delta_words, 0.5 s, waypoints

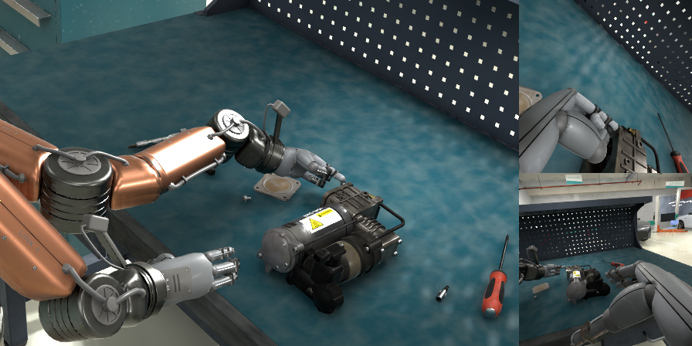R -23 697 866, 2 51 86, 98 -18 8, 81, tips 13 -10 103, 18 89 104, 3 90 105, -11 90 102. L 211 793 1235, 88 18 -43, -32 -46 -83, 0, tips 18 -37 67, 15 -39 104, 5 -37 63, -9 -34 56. Camera 874, 5 54 84, 100 -9 0

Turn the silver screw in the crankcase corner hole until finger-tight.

R right 0 L left 2 down 17 near 2 tipaway 0t500500500i500500500m500500500r500500500
